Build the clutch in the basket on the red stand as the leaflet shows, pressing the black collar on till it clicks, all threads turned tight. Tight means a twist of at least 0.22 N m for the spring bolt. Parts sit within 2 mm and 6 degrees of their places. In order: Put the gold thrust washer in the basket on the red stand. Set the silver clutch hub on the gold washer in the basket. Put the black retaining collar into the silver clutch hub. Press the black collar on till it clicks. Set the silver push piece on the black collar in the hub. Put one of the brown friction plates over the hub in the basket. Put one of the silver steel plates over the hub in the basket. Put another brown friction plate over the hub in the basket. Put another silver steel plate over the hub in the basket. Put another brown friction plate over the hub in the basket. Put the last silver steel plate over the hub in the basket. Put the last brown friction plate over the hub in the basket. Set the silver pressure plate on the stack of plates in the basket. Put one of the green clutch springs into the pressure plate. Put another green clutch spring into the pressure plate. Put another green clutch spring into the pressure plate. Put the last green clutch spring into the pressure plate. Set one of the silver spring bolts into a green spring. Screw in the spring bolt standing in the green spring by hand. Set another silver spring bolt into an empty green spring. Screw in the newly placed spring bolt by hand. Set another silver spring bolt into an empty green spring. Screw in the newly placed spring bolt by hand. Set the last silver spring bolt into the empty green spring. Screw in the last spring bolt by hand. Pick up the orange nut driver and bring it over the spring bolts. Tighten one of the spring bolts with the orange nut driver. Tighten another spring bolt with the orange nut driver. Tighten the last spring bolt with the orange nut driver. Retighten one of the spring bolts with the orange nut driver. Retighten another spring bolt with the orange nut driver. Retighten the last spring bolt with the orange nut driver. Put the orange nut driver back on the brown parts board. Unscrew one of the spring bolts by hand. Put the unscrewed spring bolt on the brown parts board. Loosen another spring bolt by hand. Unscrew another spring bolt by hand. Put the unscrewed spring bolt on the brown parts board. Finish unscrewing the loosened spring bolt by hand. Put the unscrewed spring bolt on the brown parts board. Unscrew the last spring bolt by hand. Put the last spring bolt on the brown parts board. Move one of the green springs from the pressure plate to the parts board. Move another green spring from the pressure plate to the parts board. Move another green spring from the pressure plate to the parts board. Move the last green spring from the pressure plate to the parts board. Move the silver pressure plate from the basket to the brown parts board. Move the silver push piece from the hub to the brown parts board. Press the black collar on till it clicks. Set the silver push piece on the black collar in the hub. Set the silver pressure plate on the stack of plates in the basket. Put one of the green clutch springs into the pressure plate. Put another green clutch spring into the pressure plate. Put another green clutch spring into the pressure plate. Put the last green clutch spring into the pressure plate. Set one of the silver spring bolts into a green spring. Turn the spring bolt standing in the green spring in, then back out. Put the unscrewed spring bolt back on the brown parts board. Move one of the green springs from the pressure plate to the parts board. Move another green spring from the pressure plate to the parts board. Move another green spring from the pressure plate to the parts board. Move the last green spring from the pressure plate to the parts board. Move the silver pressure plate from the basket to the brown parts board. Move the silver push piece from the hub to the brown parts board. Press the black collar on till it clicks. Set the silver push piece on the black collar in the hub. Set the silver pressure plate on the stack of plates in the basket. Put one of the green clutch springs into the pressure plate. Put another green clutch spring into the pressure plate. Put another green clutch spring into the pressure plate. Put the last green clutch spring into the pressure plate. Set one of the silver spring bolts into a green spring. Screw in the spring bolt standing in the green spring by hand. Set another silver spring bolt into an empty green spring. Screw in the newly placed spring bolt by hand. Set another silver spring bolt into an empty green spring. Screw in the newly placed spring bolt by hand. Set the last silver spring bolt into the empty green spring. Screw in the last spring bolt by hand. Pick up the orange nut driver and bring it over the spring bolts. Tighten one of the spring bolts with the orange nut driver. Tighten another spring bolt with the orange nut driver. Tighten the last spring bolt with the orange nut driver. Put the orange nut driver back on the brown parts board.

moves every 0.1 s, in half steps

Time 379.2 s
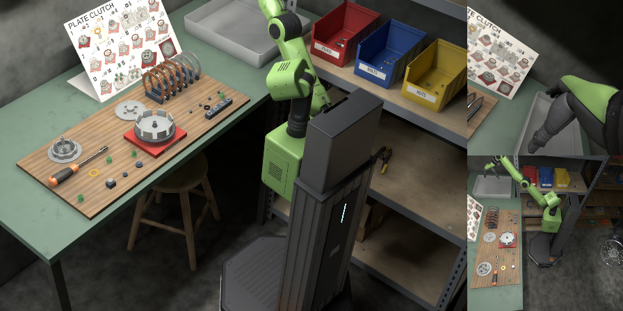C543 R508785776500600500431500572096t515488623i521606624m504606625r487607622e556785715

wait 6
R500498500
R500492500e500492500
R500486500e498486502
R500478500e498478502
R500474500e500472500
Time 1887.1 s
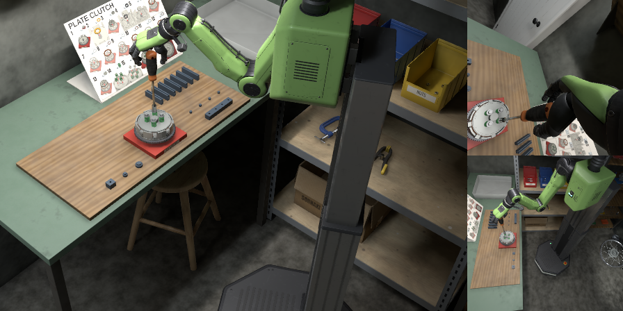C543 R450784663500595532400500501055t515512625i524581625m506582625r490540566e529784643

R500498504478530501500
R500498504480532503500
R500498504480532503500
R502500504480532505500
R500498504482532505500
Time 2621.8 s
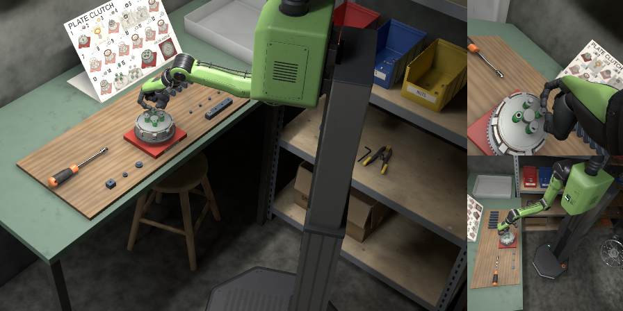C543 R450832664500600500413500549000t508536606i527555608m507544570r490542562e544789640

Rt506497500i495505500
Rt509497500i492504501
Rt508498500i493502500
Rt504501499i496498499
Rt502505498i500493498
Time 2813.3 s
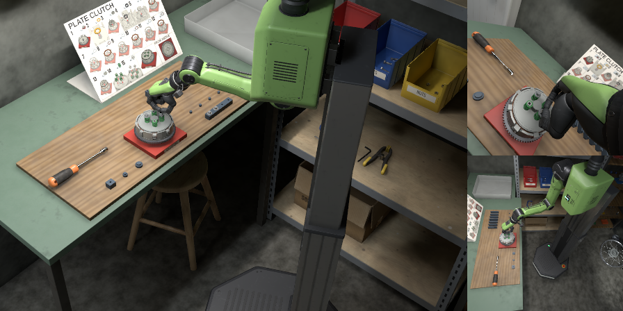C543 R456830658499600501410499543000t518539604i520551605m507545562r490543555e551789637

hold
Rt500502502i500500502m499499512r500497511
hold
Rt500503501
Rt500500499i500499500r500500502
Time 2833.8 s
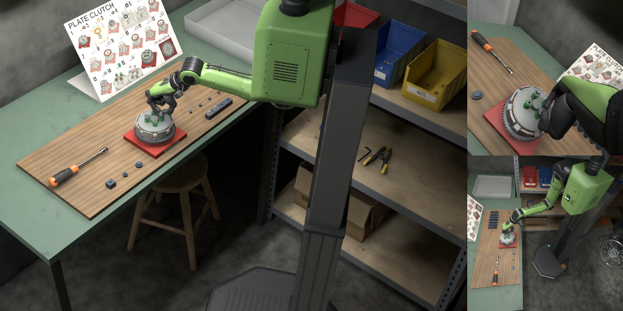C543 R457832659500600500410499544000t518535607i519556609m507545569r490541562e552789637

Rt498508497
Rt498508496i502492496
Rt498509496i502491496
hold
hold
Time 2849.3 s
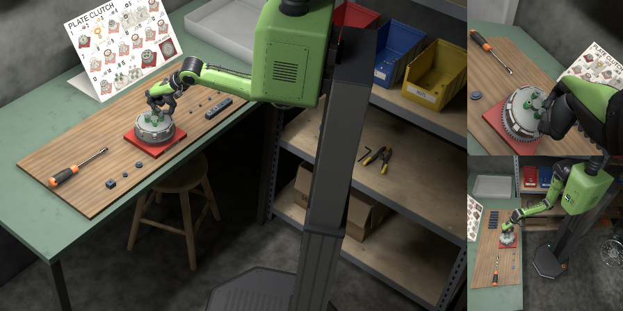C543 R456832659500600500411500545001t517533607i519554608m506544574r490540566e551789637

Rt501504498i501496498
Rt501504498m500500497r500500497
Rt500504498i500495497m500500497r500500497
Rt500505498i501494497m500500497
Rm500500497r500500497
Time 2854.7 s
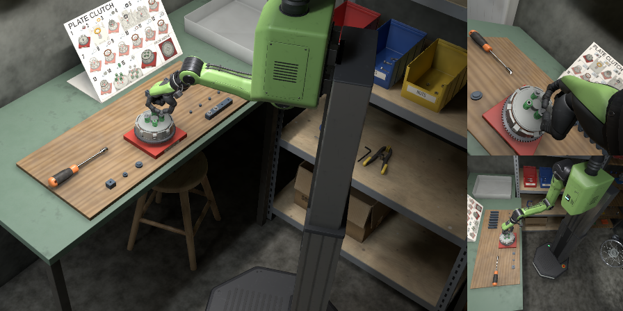C543 R456832659500600500411500545000t513536607i523553609m507545570r490542562e551789637

Rt496500499i503500499
Rt496499499i503503500
Rt499498499i502504500
Rt503497500i498504500
Rt508497500i494504500
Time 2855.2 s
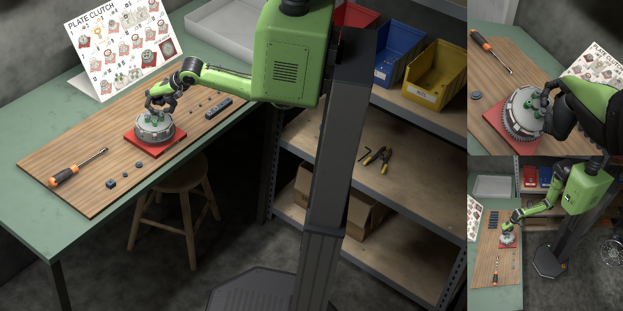C543 R457832659500600500411500545001t510534606i526557608m507545570r490542562e551789637

Rt509498500i492503500
Ri494500500
Rt503503499i498495499
Rt501506498i501491497
Rt500508498i501490497
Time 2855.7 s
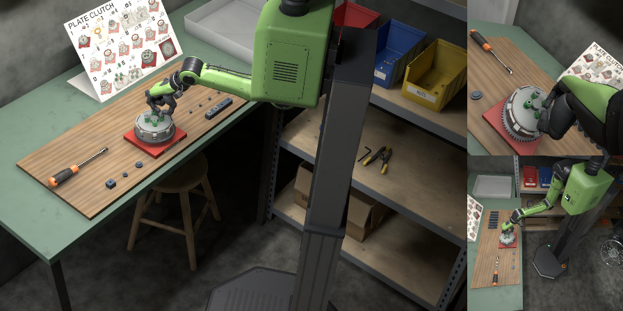C543 R457832659500600500411500545001t519534606i519556608m507545570r490542562e551789637

Rt499507498i501492497
Rt498508497
hold
Ri502492496
Rt499508497
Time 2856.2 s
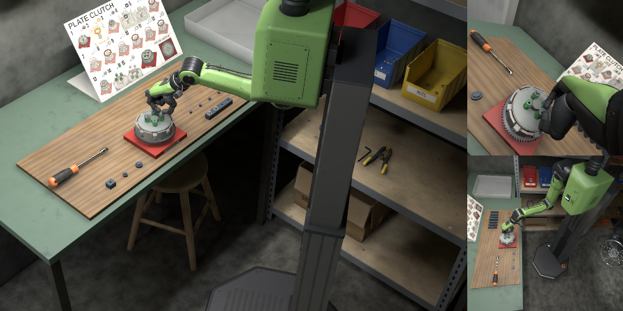C543 R456832659500600500411500545000t516535607i519555609m507545570r490542562e551789637

Rt499509497i502492496
Ri502492496
Rt499509497
hold
Rt497500499i502499499
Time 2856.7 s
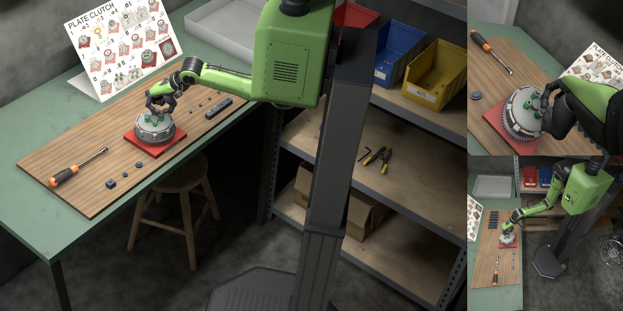C543 R456832659500600500411500545000t512536607i525553609m507545570r490542562e551789637

Rt496499499i502502500
Rt497498499i502503500
Rt501497500i500505500
Rt506497500i495504500
Rt509497500i492504500
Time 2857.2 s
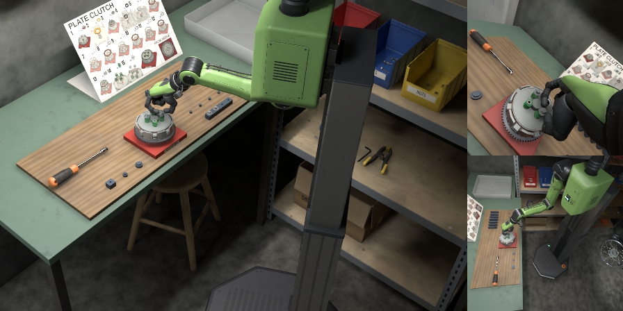C543 R457832659500600500411500545002t512534606i525557608m507545570r490542562e551789637

Rt508499500i493501500
Rt505502499i497498499
Rt502505499i500493498
Rt500508498i501490497
Rt498507498
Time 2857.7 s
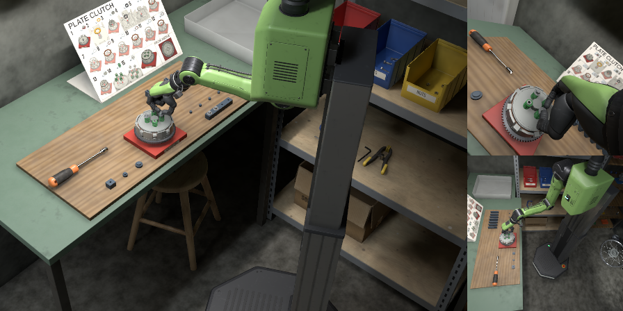C543 R457832659500600500411500545001t519534606i519555608m507545570r490542562e551789637

Ri501492497
Ri502492496
Rt499508497
hold
Rt499508497i502492496
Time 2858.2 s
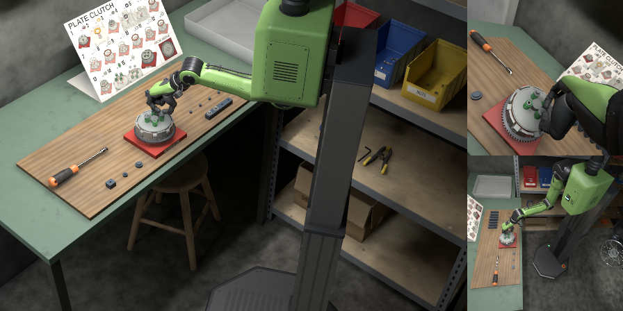C543 R457832659500600500411500545000t516535607i520554609m507545570r490542562e551789637

Rt499509496
hold
Ri498492496
Rt498502499i501499499
Rt496500499i502502499
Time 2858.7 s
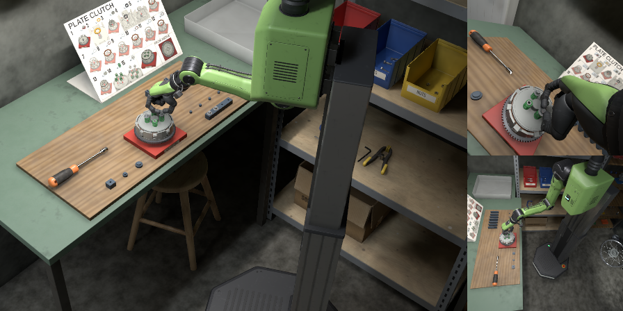C543 R456832659500600500411500545000t512536607i525552608m507545570r490542562e551789637

Rt496499500i502503500
Rt499498500i501504501
Rt504497500i497504501
Rt508497500i493504500
Rt509498500i492503500
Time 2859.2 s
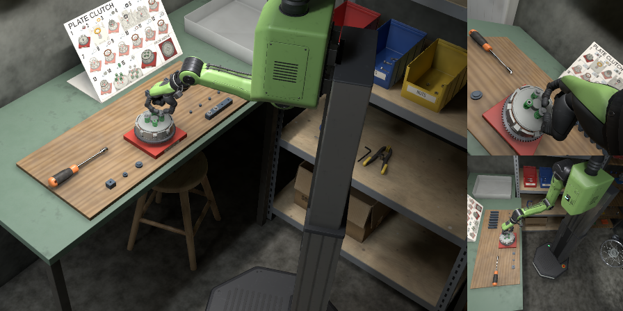C543 R457832659500600500411500545003t514533606i523558609m507545570r490542562e551789637

Rt506500499i495499499
Rt503504498i499495498
Rt500507498i501491497
Rt500508498i501491497
Rt498507498i501492497
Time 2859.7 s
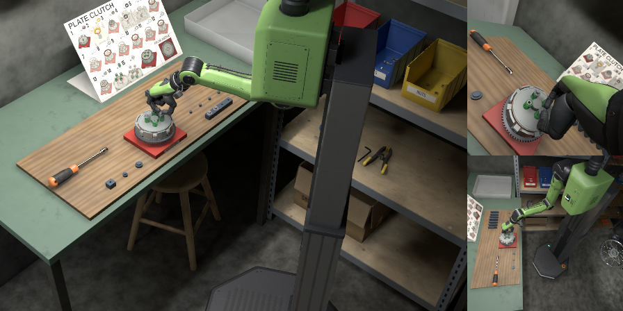C543 R457832659500600500411500545001t519534606i519556608m507545570r490542562e551789637

hold
Rt498507497i502492496
Rt499508497
Rt499508497i502492496
Ri502492496
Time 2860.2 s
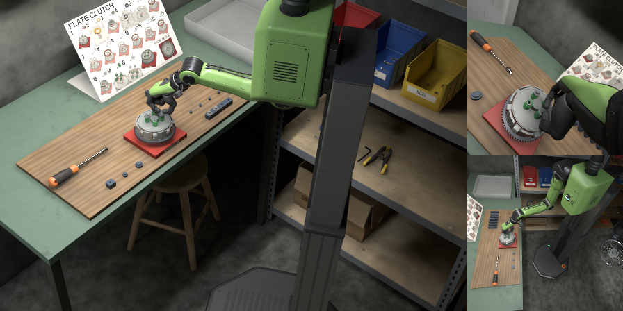C543 R456832659500600500411500545000t516535607i520555608m507545570r490542562e551789637

Rt499509496
Ri500492496
Ri498492496
Rt496500500i502500500
Rt495499499i503503499
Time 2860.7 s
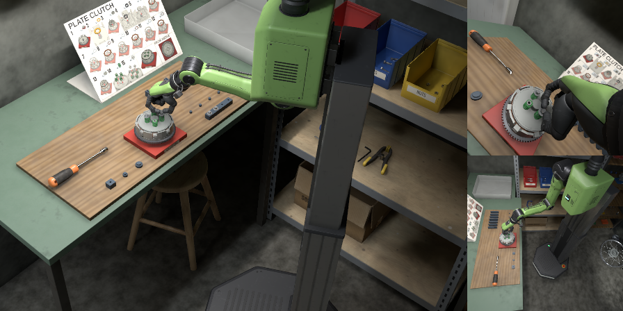C543 R456832659500600500411500545000t512536607i525553608m507545570r490542562e551789637

Rt497499499
Rt502497500i499504500
Rt507497500i495504501
Rt509497500i492503500
Rt508499500i494501500
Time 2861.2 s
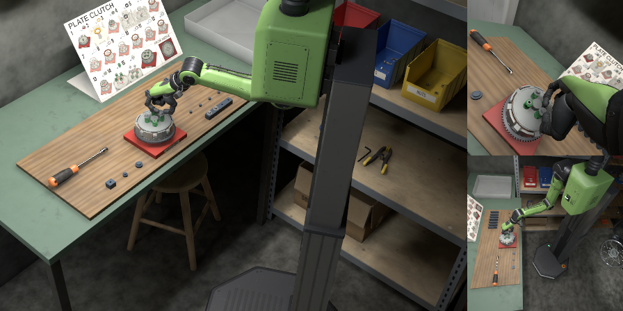C543 R457832659500600500411500545004t515532606i522559608m507545570r490542562e551789637

Rt504502499i497497499
Rt501506498i500492498
Rt500508498i501490498
Rt498507498i501492497
hold
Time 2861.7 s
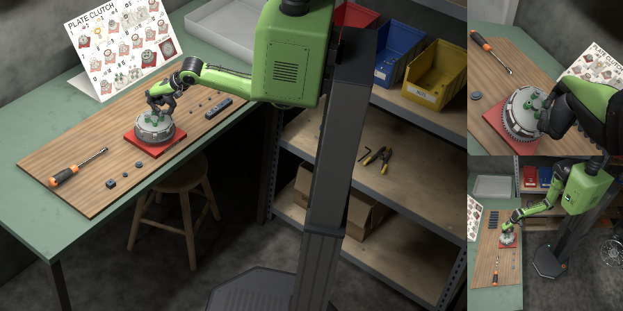C543 R456832659499600500411500545001t519534607i519555609m507545570r490542562e551789637

Rt498508497i502492496
hold
Rt499508497
Rt499509497i502492496
hold
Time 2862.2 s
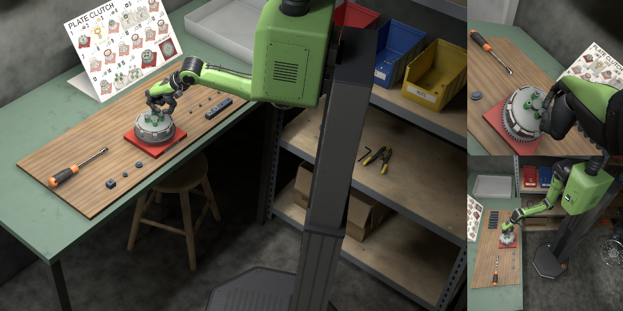C543 R456832659500600500411500545000t515535607i521554609m507545570r490542562e551789637

Ri501492496
Rt500509497
Rt497501499i501499499
Rt496499499i502502500
Ri502503500
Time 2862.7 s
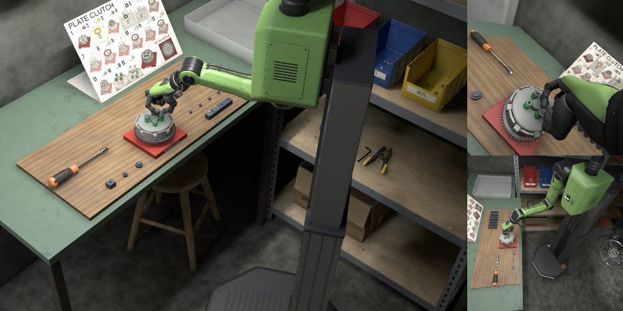C543 R457832659500600500411500545000t511536607i526553608m507545570r490542562e551789637

Rt500497500i500504500
Rt505497500i496504500
Rt509497500i493504500
Rt509498500i493502500
Rt505501499i496499499
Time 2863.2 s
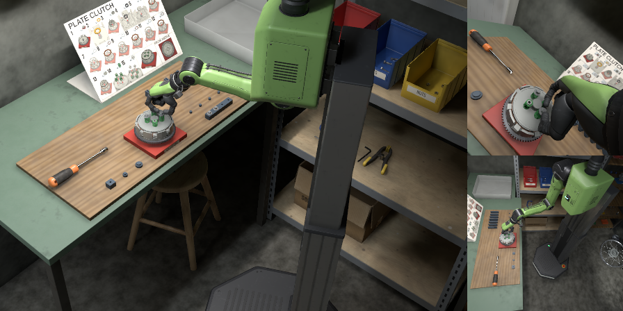C543 R457832659500600500411500545004t518532606i520559608m507545570r490542562e551789637

Rt502504498i499494498
Rt500508498i501491498
Rt498507498i501491497
Ri501492497
Rt499508497
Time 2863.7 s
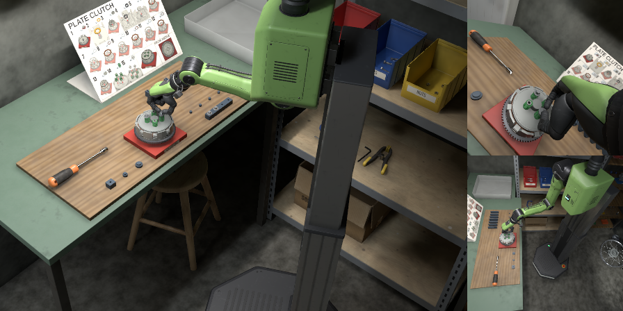C543 R456832659500600500411500545000t518534606i519555608m507545570r490542562e551789637

Rt499507497i502493496
Rt499508497
Rt498508497i502492496
hold
Rt499509497
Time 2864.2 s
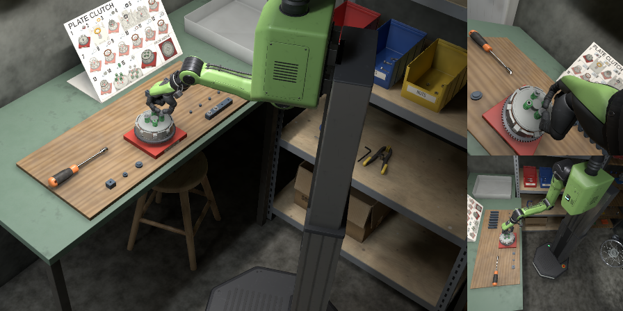C543 R456832659500600500411500545000t515535607i521554609m507545570r490542562e551789637

Rt499509497i500492496
Rt496502499i503498499
Rt495500499i504500499
Rt495499499i504502499
Rt498498500
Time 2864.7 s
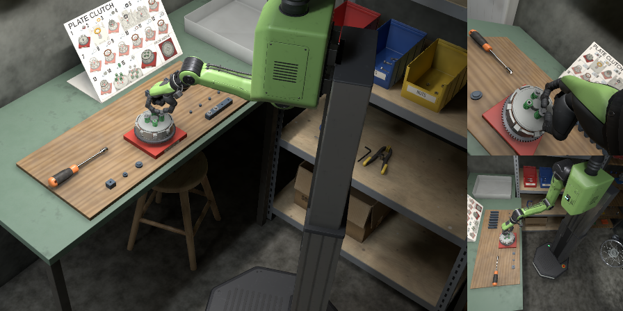C543 R456832659500600500411500545000t510536606i526554608m507545570r490542562e551789637

Rt503497500i498504500
Rt508497500i494504500
Rt510497500i492503500
Rt507500500i494500500
Rt503503499i498496499
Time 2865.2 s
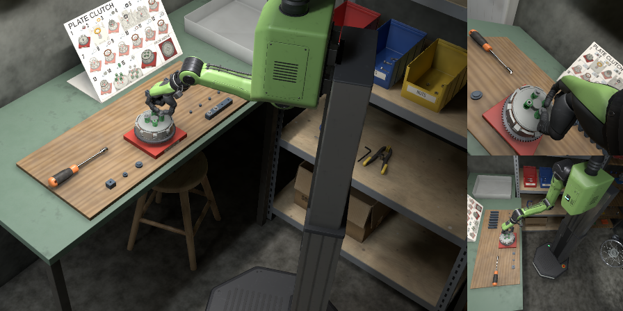C543 R457832659500600500411500545004t519532606i519559608m507545570r490542562e551789637

Rt501507498i501491498
Rt500508497i501490497
Rt498507498
hold
Ri502492496
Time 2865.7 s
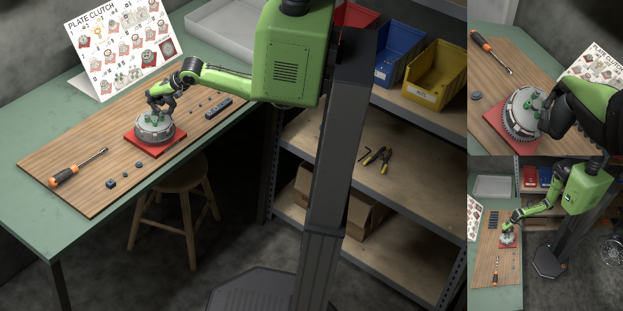C543 R456832659500600500411500545000t518534607i519555608m507545570r490542562e551789637

Rt498508496
hold
Rt498509496i502492496
Ri502491496
Rt500510496
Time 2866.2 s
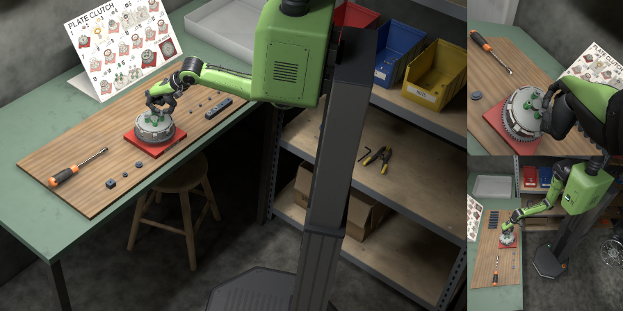C543 R456832659500600500411500545000t513535607i523554608m507545570r490542562e551789637

Rt501509497
Rt498500500i501500500
Rt496499499i502503499
Rt497498499
Rt501497500i500504500
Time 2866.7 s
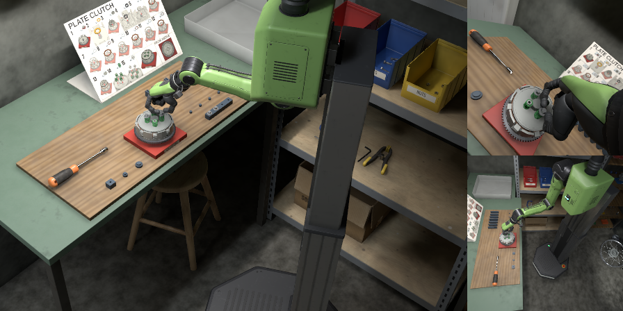C543 R457832659500600500411500545000t509536606i527555608m507545570r490542562e551789637

Rt506497500i495504500
Rt509497500i492504500
Rt508499500i493501500
Rt505501500i497498500
Rt502505499i500493499
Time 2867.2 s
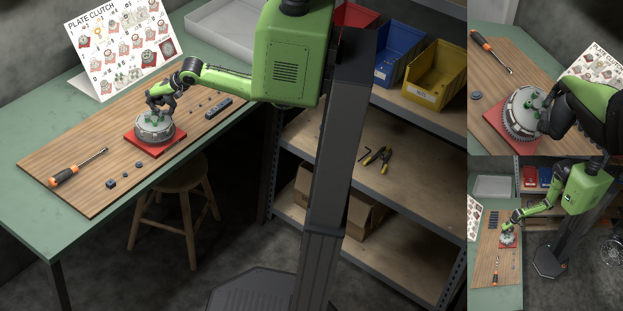C543 R457832659500600500411500545003t519533606i519558608m507545570r490542562e551789637

Rt500508497i501490497
Rt498507498
hold
Rt499508497i502492496
Rt499508496
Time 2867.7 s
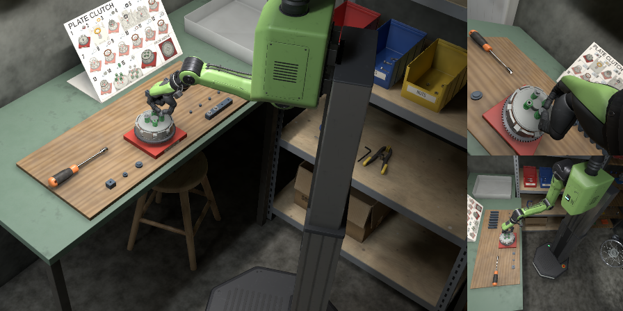C543 R456832659500600500411500545000t517535607i519554608m507545570r490542562e551789637

hold
Rt499508496
Ri501492496
Rt499509497
Rt499509497
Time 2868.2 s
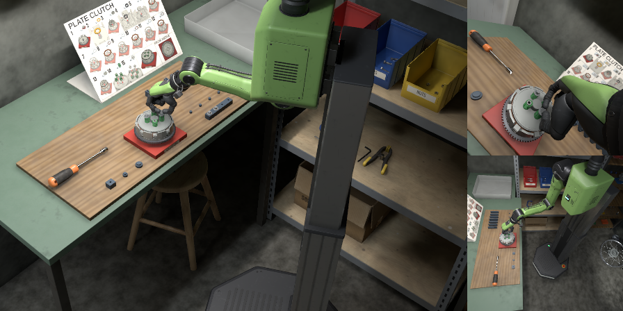C543 R457832659500600500411500545000t515535607i522554609m507545570r490542562e551789637

Rt496502499i503498499
Rt495499499i504500499
Rt495499499i504502499
Rt499498500i502504500
Rt504498500i497504500
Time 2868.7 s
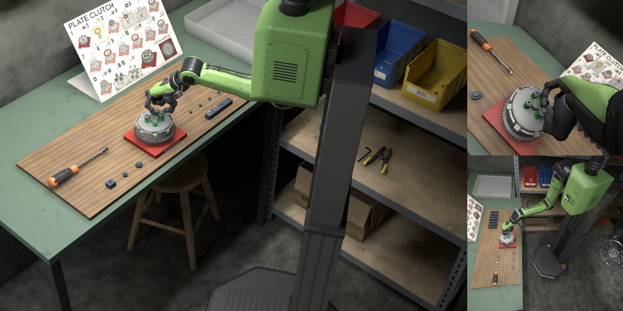C543 R456832659500600500411500545000t509535606i527555608m507545570r490542562e551789637

Rt508497500i493504500
Rt509498500i492502500
Rt506500500i495499500
Rt503503499i499495499
Rt501507498i501491498
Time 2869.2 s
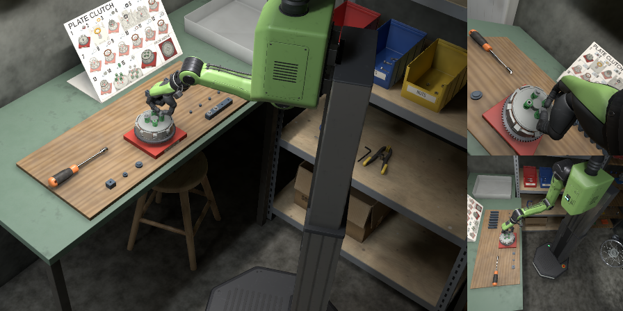C543 R457832659500600500411500545002t519533606i519557608m507545570r490542562e551789637

Rt500508497i501491497
Rt498507498
hold
Rt498508497i502492496
Rt498508497
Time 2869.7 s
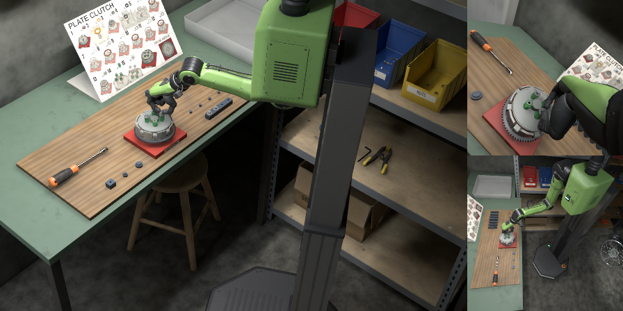C543 R456832659500600500411500545001t518534607i519555609m507545570r490542562e551789637

hold
Rt499509497i502491496
Rt499509496
hold
Rt500509496
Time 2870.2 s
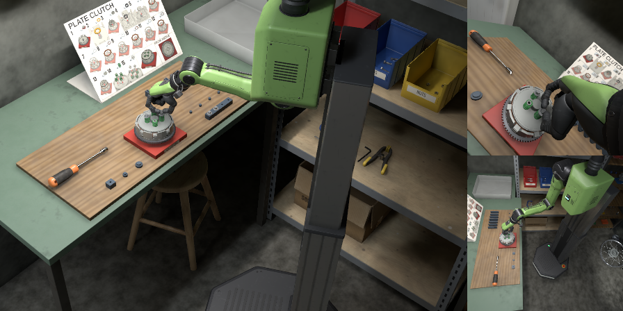C543 R456832659500600500411500545000t513536607i524553609m507545570r490542562e551789637

Rt497500499i502500499
Rt496499499i503503499
Rt498498499
Rt502497500i499505500
Rt507497500i494504500
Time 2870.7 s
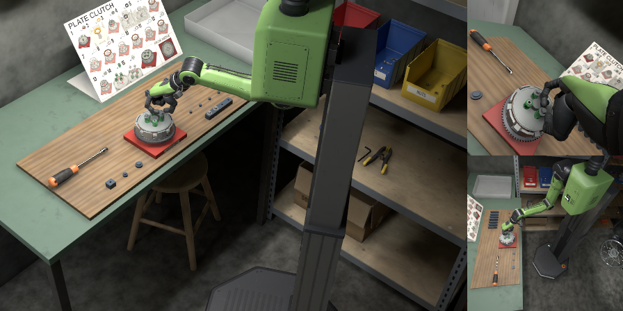C543 R457832659500600500411500545001t510534606i527556608m507545570r490542562e551789637

Rt509498500i492503500
Rt507499500i494500500
Rt504502499i497497499
Rt501506499i500492499
Rt500508498i501490498
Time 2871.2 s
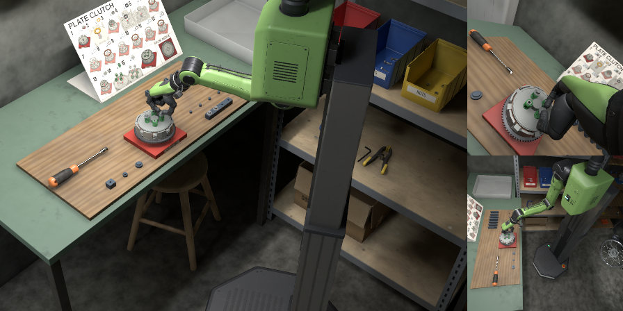C543 R457832659500600500411500545001t519534606i519556607m507545570r490542562e551789637

Rt498507498i501492497
hold
Ri502492496
Rt499507497
Rt499508497
